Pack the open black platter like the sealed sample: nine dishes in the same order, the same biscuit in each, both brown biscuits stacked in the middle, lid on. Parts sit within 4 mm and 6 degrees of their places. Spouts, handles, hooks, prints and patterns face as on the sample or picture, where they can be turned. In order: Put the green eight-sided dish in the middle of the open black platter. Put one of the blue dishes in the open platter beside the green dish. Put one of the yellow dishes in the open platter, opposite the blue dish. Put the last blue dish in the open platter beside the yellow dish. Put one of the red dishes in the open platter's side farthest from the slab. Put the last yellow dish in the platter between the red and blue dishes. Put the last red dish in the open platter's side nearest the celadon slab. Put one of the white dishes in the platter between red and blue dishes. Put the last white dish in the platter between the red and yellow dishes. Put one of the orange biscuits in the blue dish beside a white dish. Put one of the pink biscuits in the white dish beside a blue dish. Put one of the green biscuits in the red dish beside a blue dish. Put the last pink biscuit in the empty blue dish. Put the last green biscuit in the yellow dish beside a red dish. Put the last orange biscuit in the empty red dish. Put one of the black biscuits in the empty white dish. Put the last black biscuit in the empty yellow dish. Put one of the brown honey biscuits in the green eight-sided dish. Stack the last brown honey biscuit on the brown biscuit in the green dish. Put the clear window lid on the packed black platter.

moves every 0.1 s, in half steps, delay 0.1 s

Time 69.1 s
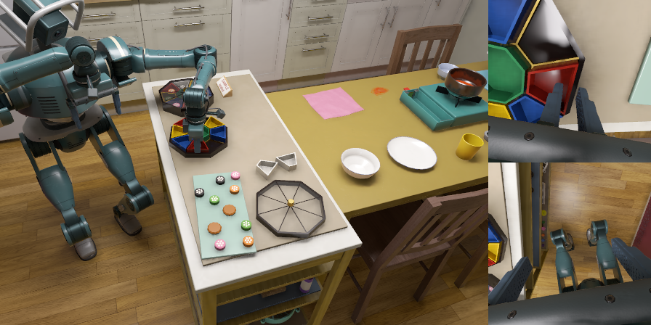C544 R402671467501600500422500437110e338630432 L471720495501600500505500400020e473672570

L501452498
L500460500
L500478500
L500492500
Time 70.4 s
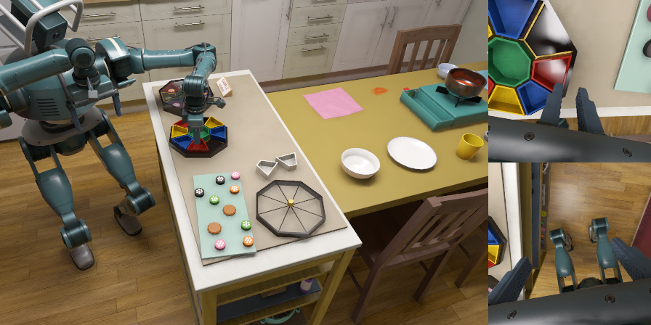C544 R404671463501600499423500436110e340630427 L471709492501600500507500400020e472669566

B520484514
B523482515
B526479517
B529477519
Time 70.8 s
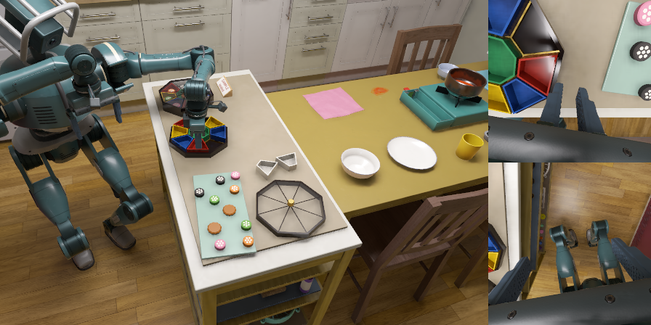C544 R406671455501600500426500433110e343630418 L473709487501600500511500401020e471669561

B532475521
B535473523
B537471525
B539470526
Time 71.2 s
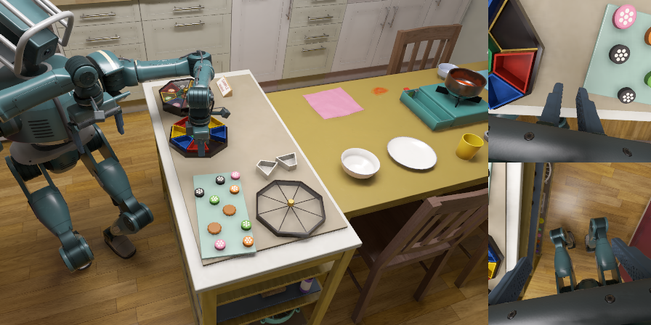C544 R412671441501600500430500428110e351630401 L476709477501600500517500401020e470669552

B541468527
B543467528
B545466530
B546465530
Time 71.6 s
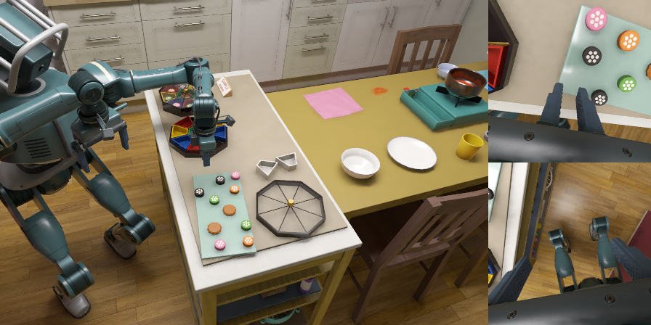C544 R422671422501600500438500422110e366630374 L482709464501600500526500404020e468669536

B547463531
B548462532
B549462533
B550462533
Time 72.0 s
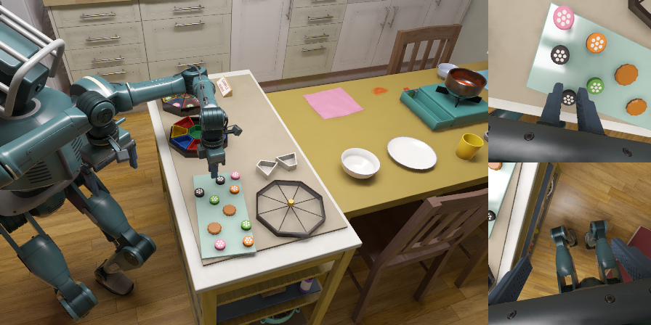C544 R431671406501600500444500417110e378630356 L488709452501600500534500406020e468669525

B551462533
B550462533
B550462533
B549462533
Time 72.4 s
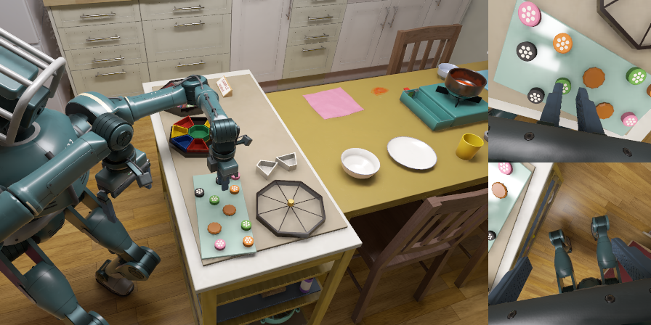C544 R447671386501600500454500411110e402630328 L498709439501600500545500411020e470669507

B548463532
B547463531
B546464530
B545466530
